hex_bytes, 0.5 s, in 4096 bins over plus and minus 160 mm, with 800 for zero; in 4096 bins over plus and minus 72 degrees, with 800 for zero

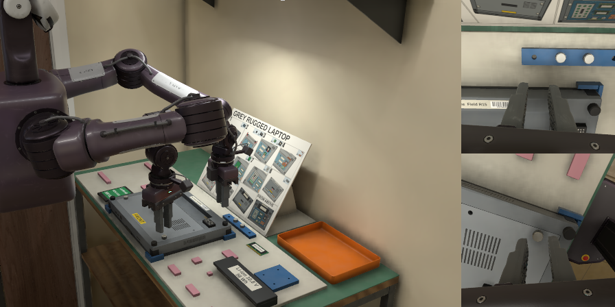R -169 696 1261, 0 100 1, -56 0 -83, 23. L -14 702 1427, 0 100 1, 46 0 -89, 23. Base. Camera 1564, 1 36 93, 100 -1 0

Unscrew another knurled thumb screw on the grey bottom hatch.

7F37FF7F47FA806872CB438D42D7D97F97FB9A9CB9800800800
